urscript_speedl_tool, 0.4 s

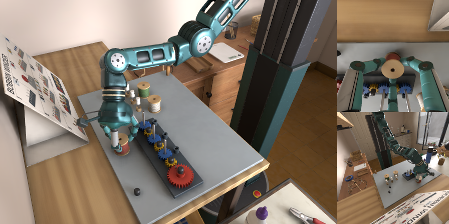R -139 560 501, 0 100 0, 0 0 100, 38, tips 0 -27 151, 23 13 152, -24 14 152. Base. Camera 1537, 1 66 75, 100 -1 0

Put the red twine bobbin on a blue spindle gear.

speedl(in_tool([-0.112, -0.028, -0.122, 0.00, 0.00, 0.02]), a=5)
rq_move(215)
set_thumb([0.000, 0.000, 0.000])
set_index([0.000, 0.000, 0.000])
set_middle([0.000, 0.000, 0.000])
set_base([0.000, 0.000, 0.000])
